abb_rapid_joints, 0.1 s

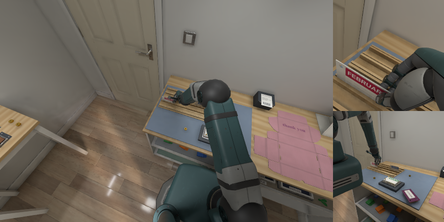R joints -36 62 88 -13 34, 579 422 70, -6 37 -93, 98 17 0, 2, tips 15 38 125, 21 56 126, 4 54 126. Torso joints 756. Base. Head 26 57. Camera 3 204 875, 48 24 -84, 44 -90 0
MoveAbsJ [-36.5,62.0,88.3,-12.6,33.9], vmax, fine, tool0;
g_MoveTo 2.4;
Set_thumb [15.2,37.6,124.6];
Set_index [21.0,55.8,125.6];
Set_middle [3.7,54.2,125.8];
Set_torso [756.5];
Set_base [0.0,0.0,0.0];
Set_head [26.1,57.3];

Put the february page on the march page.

MoveAbsJ [-36.5,61.6,88.5,-12.5,33.9], vmax, fine, tool0;
g_MoveTo 0.0;
Set_thumb [15.3,42.6,124.6];
Set_index [21.0,50.7,125.5];
Set_middle [3.8,51.2,125.7];
Set_base [0.1,0.0,0.0];
Set_head [26.0,57.3];
